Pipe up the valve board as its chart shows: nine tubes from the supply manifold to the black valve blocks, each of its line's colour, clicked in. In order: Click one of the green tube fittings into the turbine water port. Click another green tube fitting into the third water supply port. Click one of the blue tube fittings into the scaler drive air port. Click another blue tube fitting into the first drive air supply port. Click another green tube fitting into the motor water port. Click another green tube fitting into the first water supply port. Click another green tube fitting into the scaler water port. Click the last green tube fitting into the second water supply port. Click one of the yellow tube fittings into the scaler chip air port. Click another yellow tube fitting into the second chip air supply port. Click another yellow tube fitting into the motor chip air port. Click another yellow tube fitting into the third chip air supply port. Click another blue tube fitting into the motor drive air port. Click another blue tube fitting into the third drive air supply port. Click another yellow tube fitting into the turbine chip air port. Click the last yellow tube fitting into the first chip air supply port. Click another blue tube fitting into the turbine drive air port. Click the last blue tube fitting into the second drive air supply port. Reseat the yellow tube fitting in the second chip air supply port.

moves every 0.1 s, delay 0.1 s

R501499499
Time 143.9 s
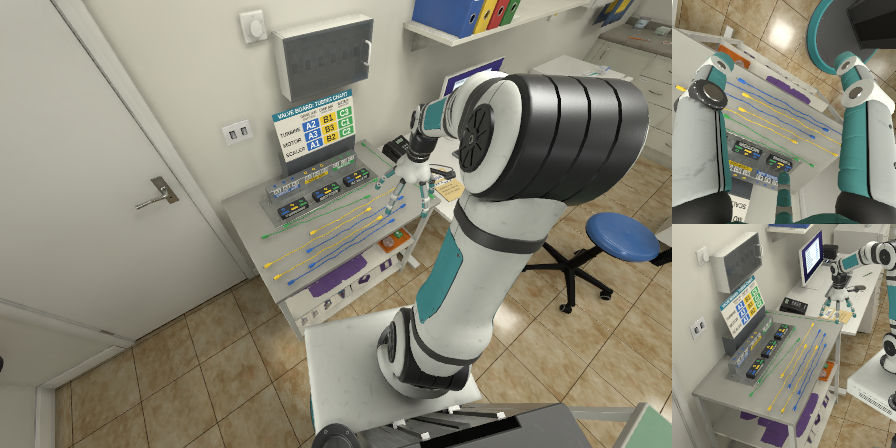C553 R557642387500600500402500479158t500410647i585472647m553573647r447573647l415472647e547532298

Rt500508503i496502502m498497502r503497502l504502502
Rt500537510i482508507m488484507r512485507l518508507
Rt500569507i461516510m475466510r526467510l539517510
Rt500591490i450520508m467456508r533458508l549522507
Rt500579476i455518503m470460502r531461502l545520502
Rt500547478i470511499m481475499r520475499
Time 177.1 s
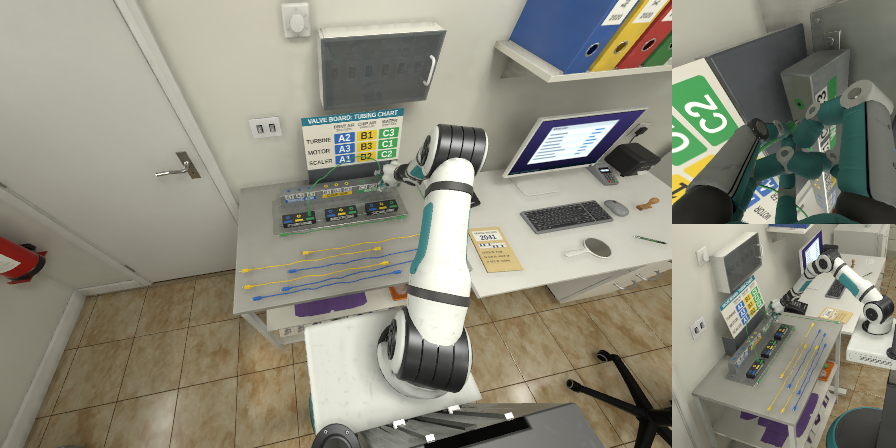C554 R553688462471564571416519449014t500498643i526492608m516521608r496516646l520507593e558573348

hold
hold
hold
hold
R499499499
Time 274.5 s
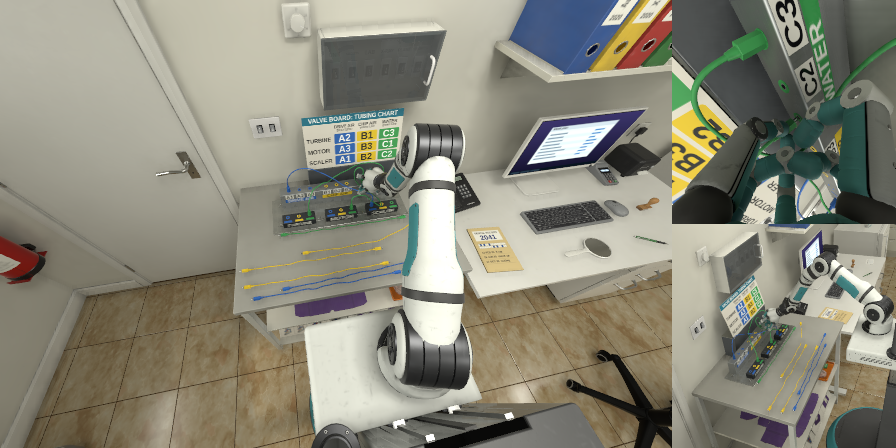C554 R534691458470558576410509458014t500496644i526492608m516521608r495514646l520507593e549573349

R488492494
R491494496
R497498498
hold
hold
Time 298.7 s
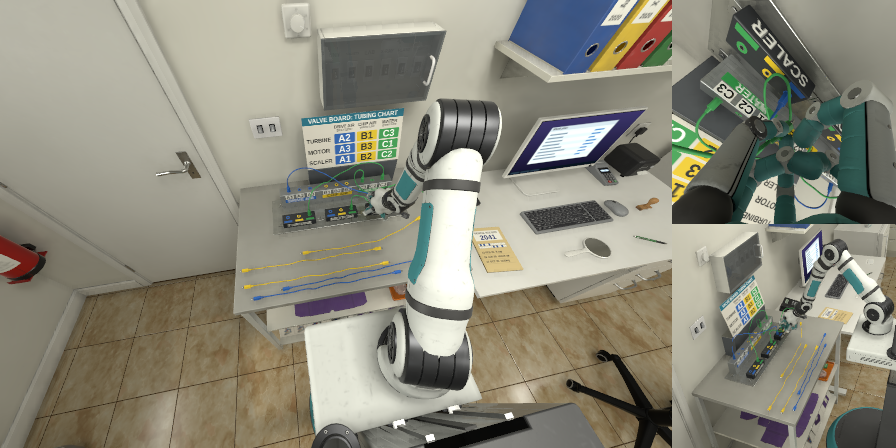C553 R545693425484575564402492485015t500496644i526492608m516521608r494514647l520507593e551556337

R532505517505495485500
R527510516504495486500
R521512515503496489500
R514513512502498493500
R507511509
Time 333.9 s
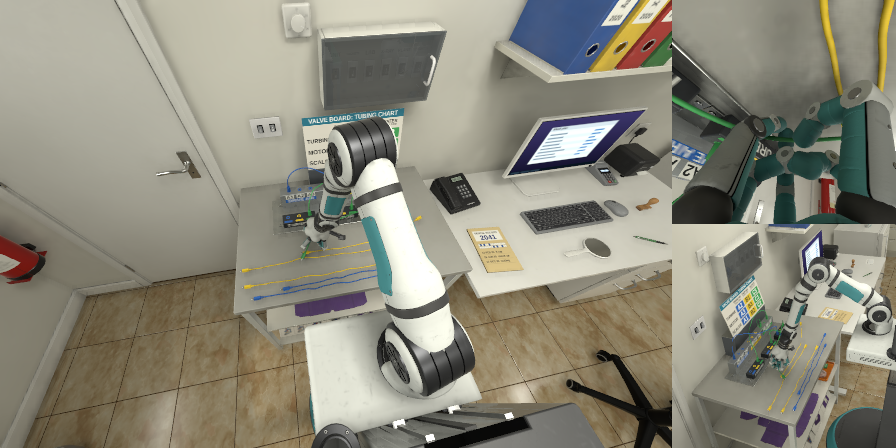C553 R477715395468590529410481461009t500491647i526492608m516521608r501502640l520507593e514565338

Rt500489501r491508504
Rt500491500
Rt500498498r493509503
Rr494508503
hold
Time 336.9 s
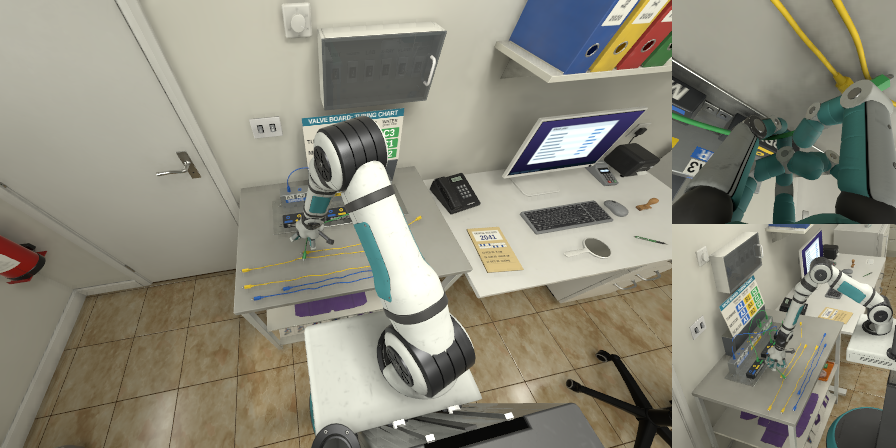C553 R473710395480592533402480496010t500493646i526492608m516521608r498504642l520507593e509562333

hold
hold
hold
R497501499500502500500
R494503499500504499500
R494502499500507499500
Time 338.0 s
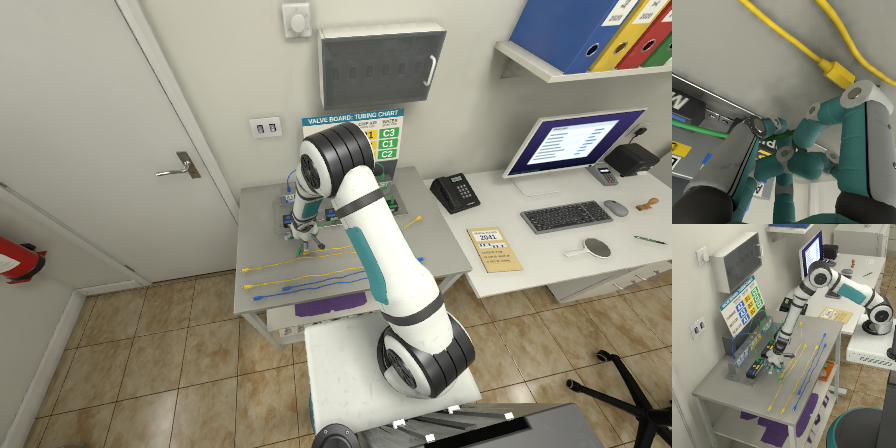C553 R469712395491592538403483518010t500493646i526492608m516521608r498504642l520507593e503565331

R498503498503510501500
R498506499503506500500
R499505500502503500500
hold
hold
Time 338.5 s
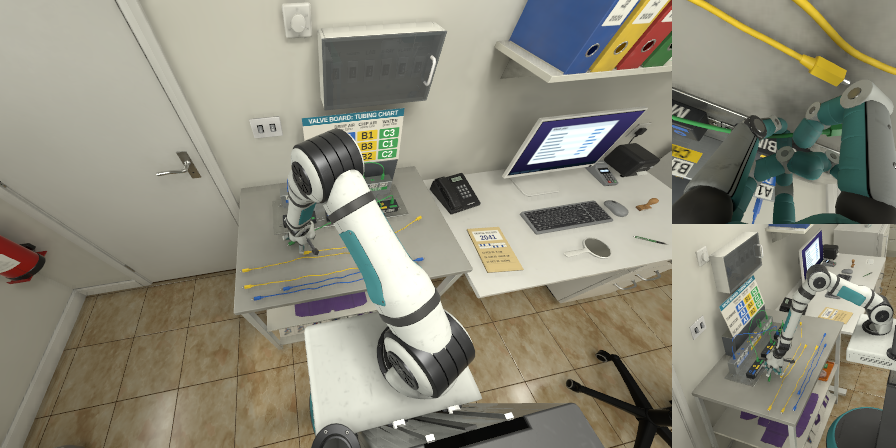C553 R468714395494590543406481527010t500493646i526492608m516521608r498504642l520507593e500567331

hold
hold
hold
R502500498
hold
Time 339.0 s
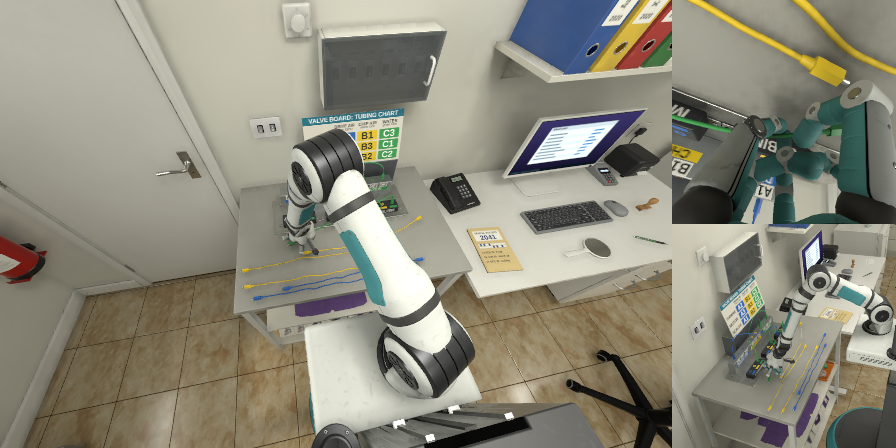C553 R468714395494590543406481527010t500493646i526492608m516521608r498504642l520507593e500567331

hold
hold
Rt500489501r493509503
hold
Rt500491500r493509503
Rt500499498r494508503
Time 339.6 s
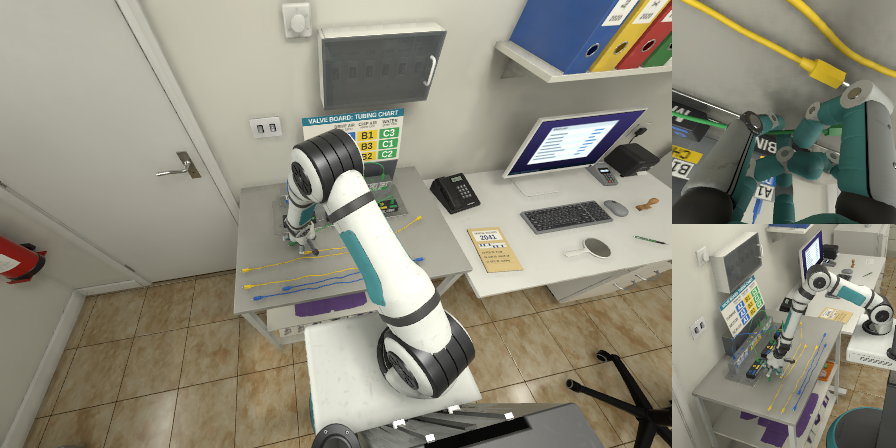C553 R468715395494590543406481527018t500485646i526492608m516521608r494508644l520507593e500567331

hold
Rt500501499
hold
Rt500499501
hold
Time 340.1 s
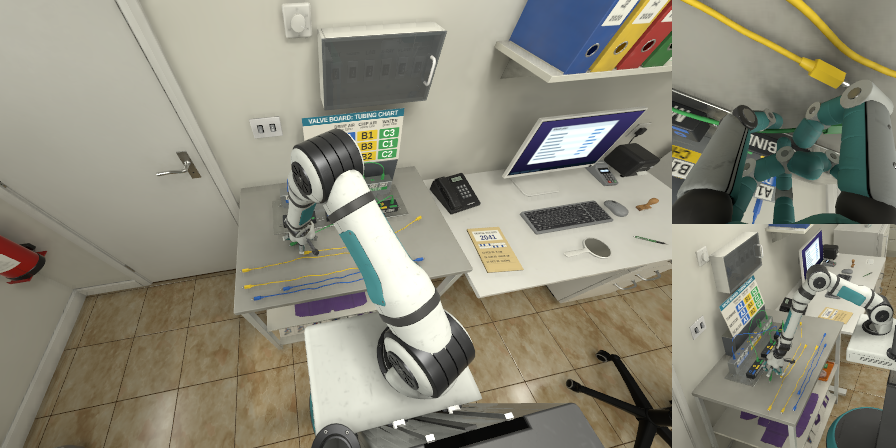C553 R468715395494590543406481527026t500484645i526492608m516521608r488516646l520507593e500567331

hold
hold
R502492498499501502500
R502485497498501505500
R503485497495501510500
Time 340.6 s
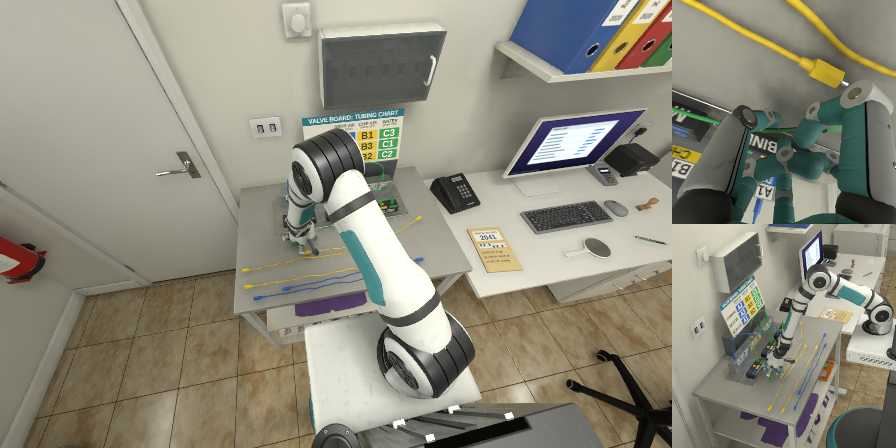C553 R468712395493591542406479528026t500483646i526492608m516521608r488516647l520507593e502564330

R504488498492501513500
R502491501493501512500
R502495500494501508500
R503497498494501505500
R503496498494501504500
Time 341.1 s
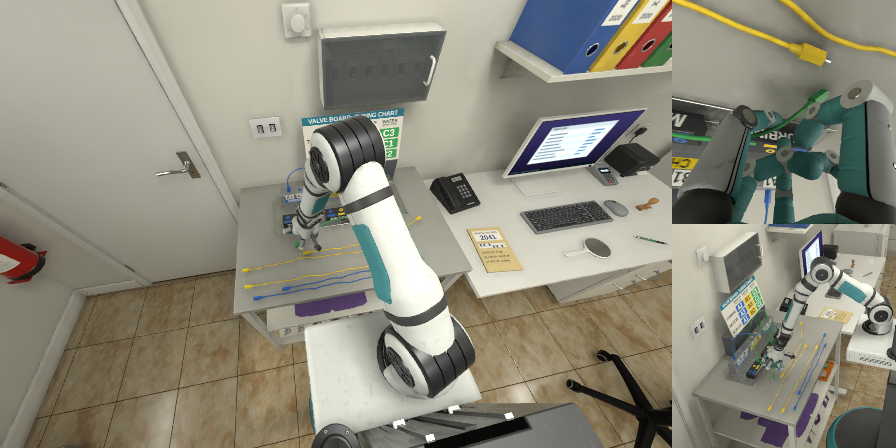C553 R468708394476592531412466533026t500483646i526492608m516521608r488516647l520507593e509561332

R502495499493501505500
R502494500490502508500
R503492501487502510500
R504492501485501509500
R504492501484501509500
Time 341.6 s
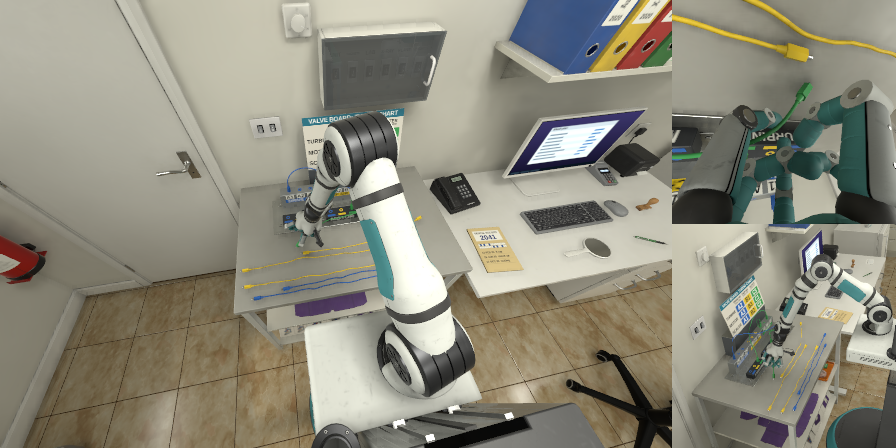C553 R469705394465593515418462543026t500483646i526492608m516521608r488516647l520507593e515561336

R504492501483502508500
R505493503483502507500
R506495505483501507500
R506498505483501507500
R505502505483500507500
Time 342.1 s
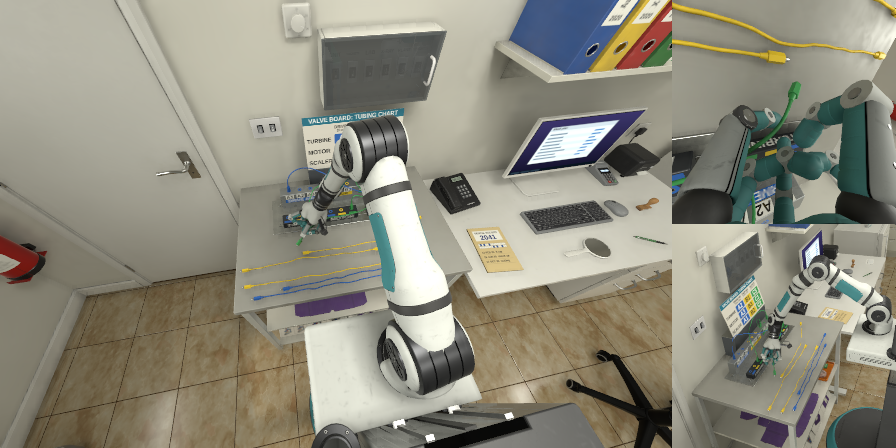C553 R471702395453587486424468557026t500483646i526492608m516521608r488516647l520507593e521569344

R503505503483499507500
R501507501484499507500
R499508499485499507500
R496510496490498506500
R495510495495498503500
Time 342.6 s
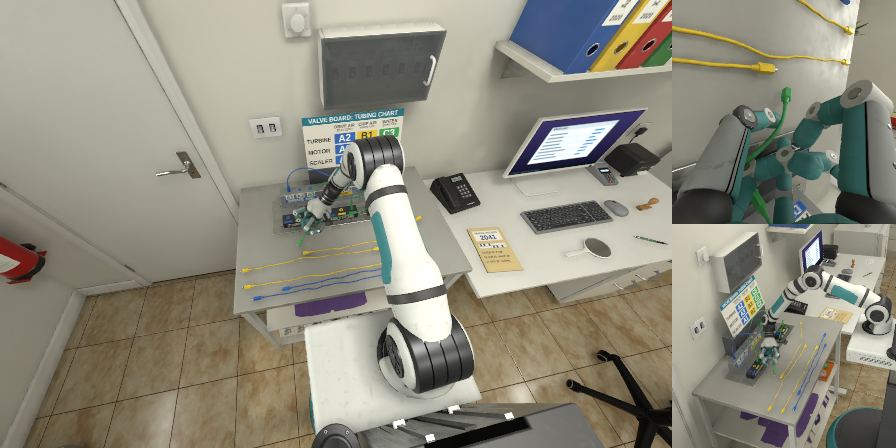C554 R471705395445574462426477564026t500483646i526492608m516521608r488516647l520507593e523583352

R497506497498499501500
R500501499
hold
hold
hold
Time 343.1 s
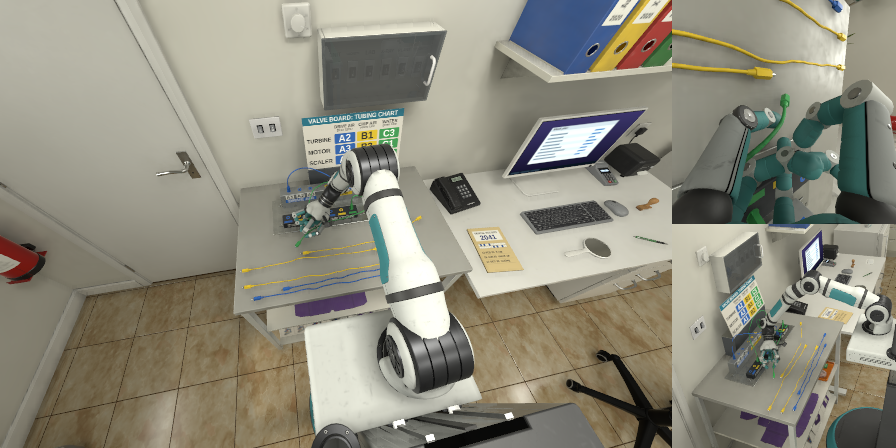C554 R469708394443571458426478563026t500483646i526492608m516521608r488516647l520507593e523588354

hold
hold
hold
hold
hold
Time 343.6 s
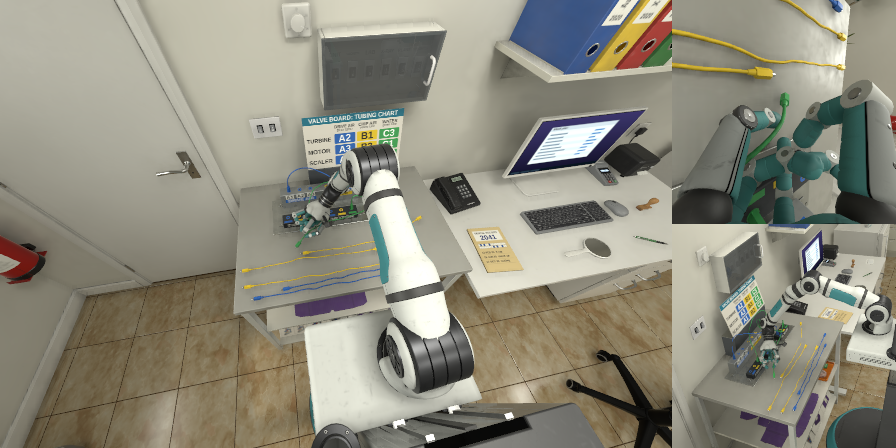C554 R469708394443571458426478563026t500483646i526492608m516521608r488516647l520507593e523588353

hold
hold
hold
hold
R500494502502498500500
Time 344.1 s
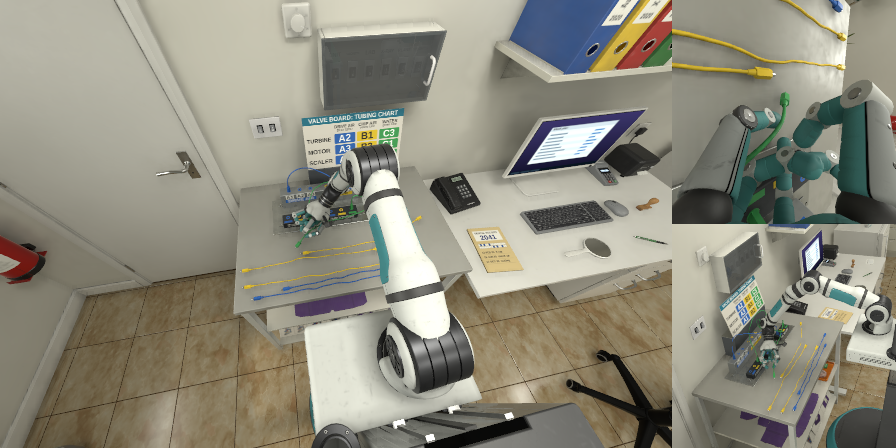C554 R469708394443571458426478563026t500483646i526492608m516521608r488516647l520507593e523588353

R499490505503496499500
R499491505504491497500
R499494503505487496500
R499496501505485496500
R500496500505485496500
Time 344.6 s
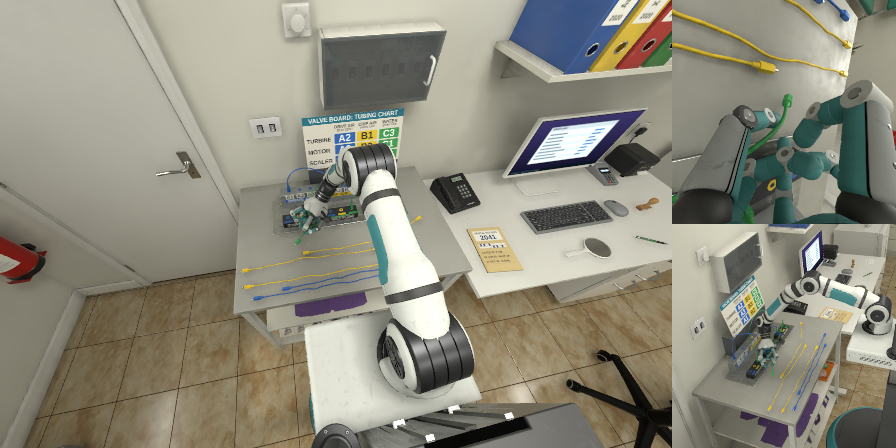C554 R468705396452575456417478552026t500483646i526492608m516521608r488516647l520507593e520588353

R500496501504485496500
R499496501504484496500
R499497501504484496500
R499497500504485496500
R499501499502489497500
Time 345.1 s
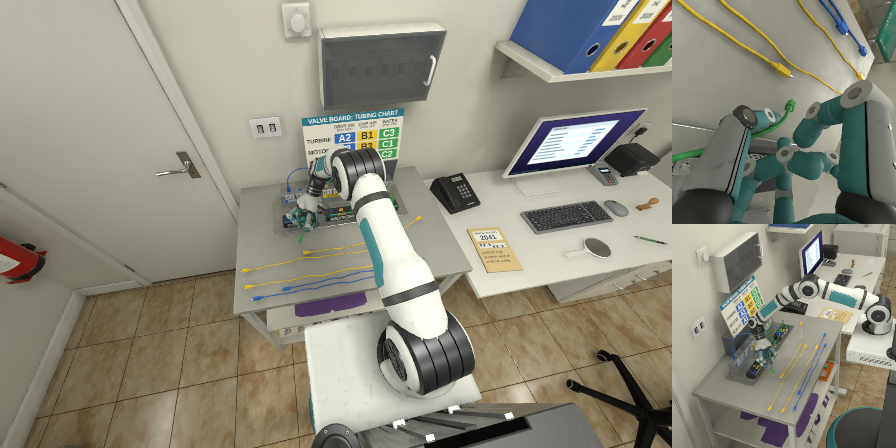C554 R468703397472582451405481523026t500483646i526492608m516521608r488516647l520507593e515590352

R498506498501494499500
R499505498
hold
R501498499500500500500
hold
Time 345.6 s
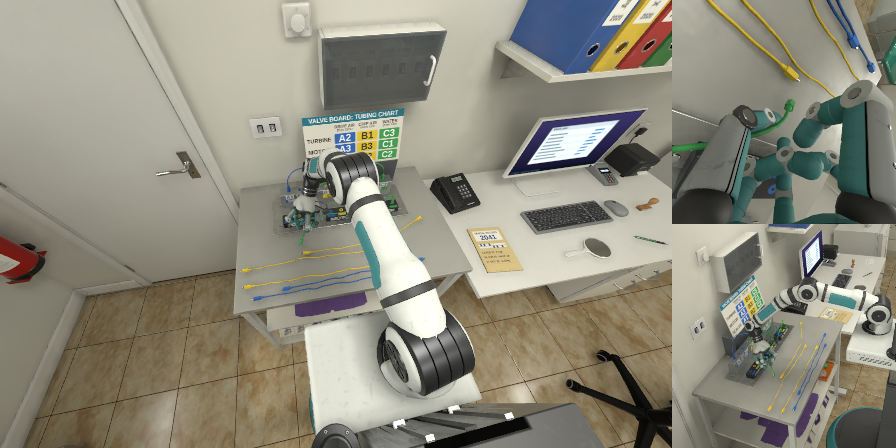C554 R468705397479584450402483512026t500483646i526492608m516521608r488516647l520507593e512593351

R501499499
hold
hold
hold
R499494494502500500500
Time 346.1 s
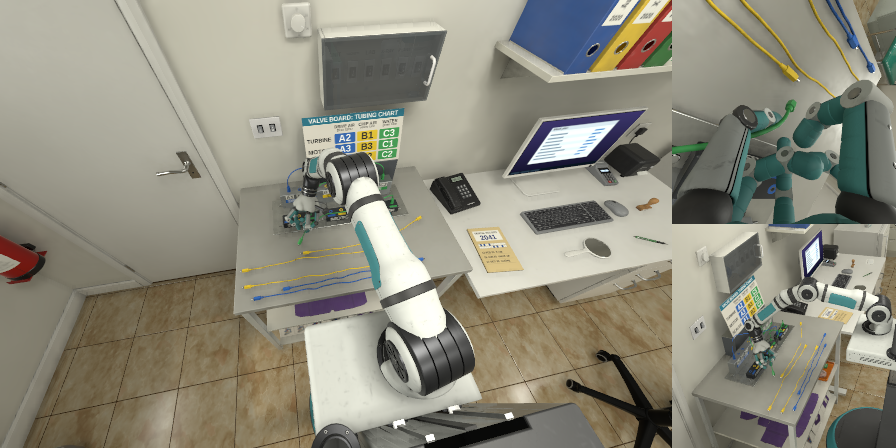C554 R468705397480584450402483512026t500483646i526492608m516521608r488516647l520507593e512593351

R497490490504500500500
R497491489509502500500
R498494490514504501500
R499495490516504503500
R500496491516504504500
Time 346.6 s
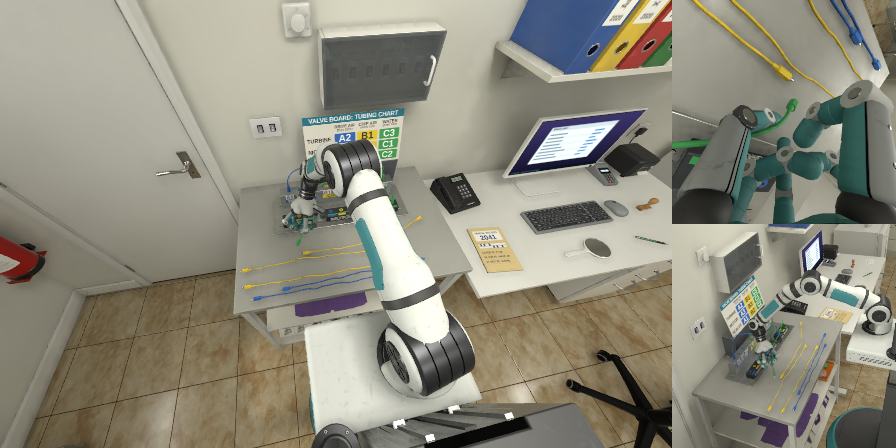C554 R466702393477591465403480513026t500483646i526492608m516521608r488516647l520507593e512575344

R500497492516505505500
R500497492516505505500
R500497491517504505500
R500497491517503503500
R500497492517503501500
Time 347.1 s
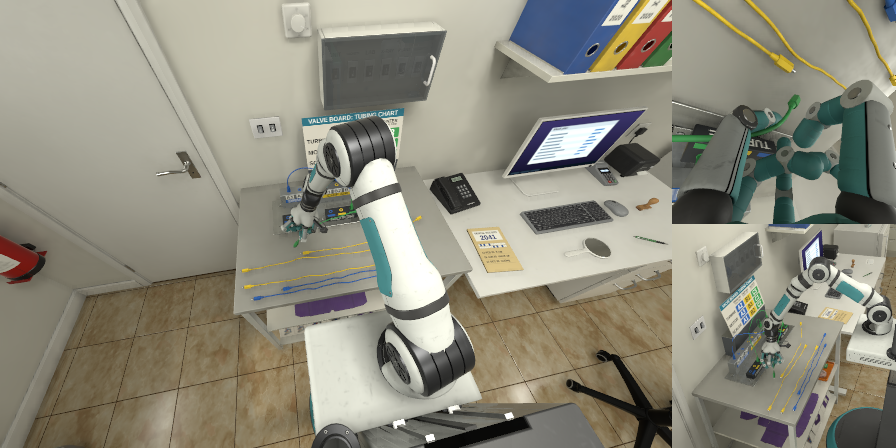C553 R465701389466594496406467512026t500483646i526492608m516521608r488516647l520507593e514561334

R499498493517502499500
R499498492517501496500
R499498492516501494500
R500499494511500494500
R501500496506500495500
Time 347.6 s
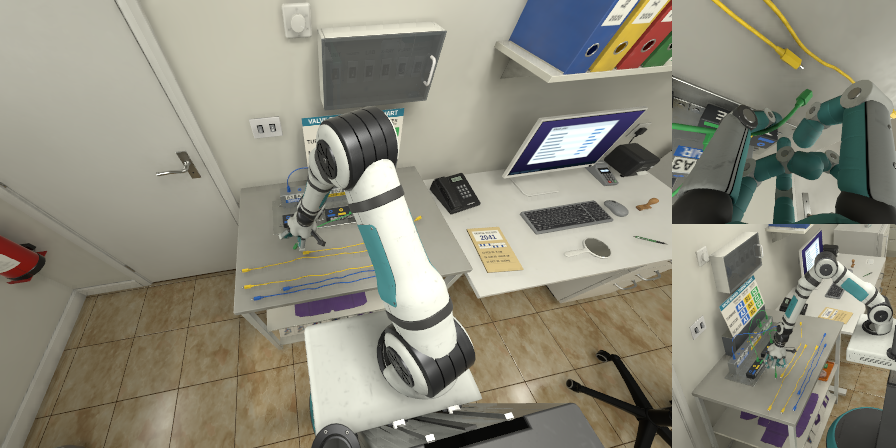C553 R464701387472592526405470505026t500483646i526492608m516521608r488516647l520507593e510555326

R500499498505500496500
R498498498505500497500
R498498497505500496500
R500499496505500494500
R500500494506499489500
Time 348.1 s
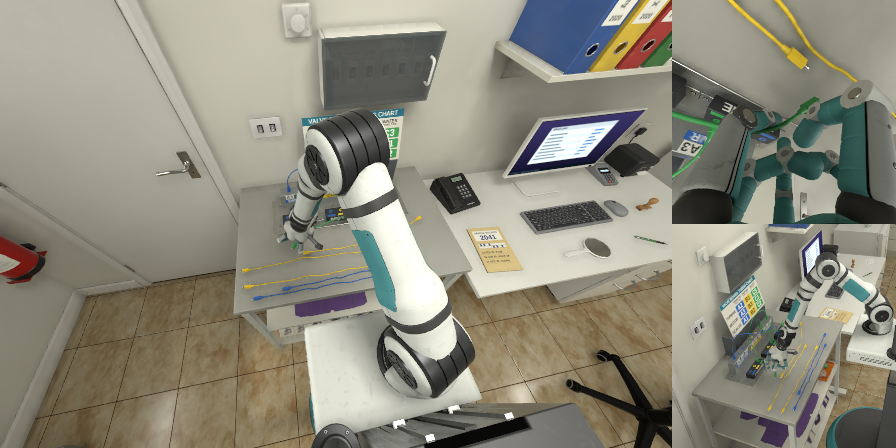C553 R463700386478591535403476502026t500483646i526492608m516521608r488516647l520507593e506554323

R499501494506500485500
R498502492505500482500
R498503493503501482500
R499504496499502485500
R499505498497502488500
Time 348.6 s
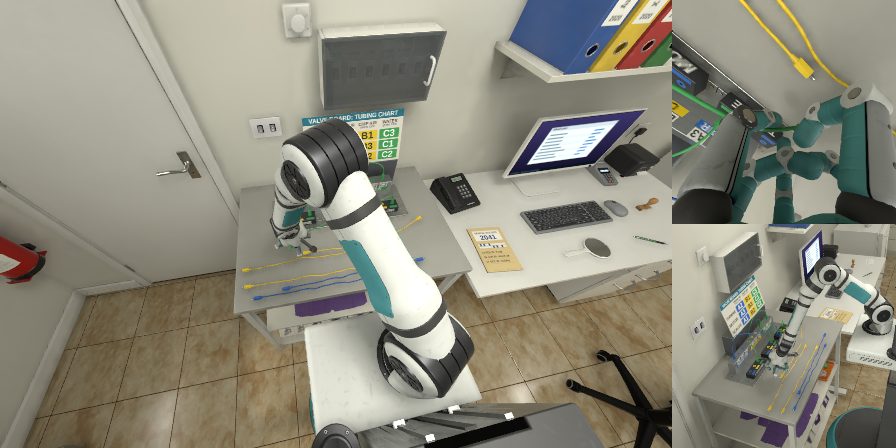C553 R463701384500590543400500501026t500483646i526492608m516521608r488516647l520507593e499557320

R500509500497502493500
R501510501498502497500
R502505501499501499500
hold
hold
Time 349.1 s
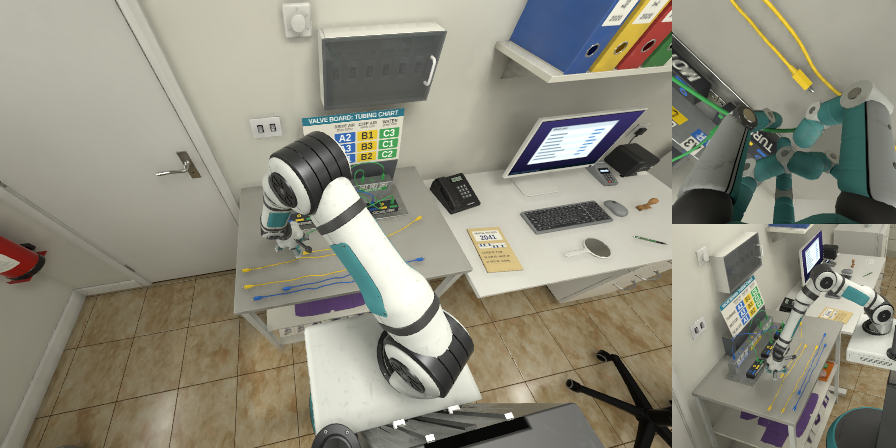C553 R463706384513591539401513503026t500483646i526492608m516521608r488516647l520507593e494562322

hold
hold
hold
R500499500
hold
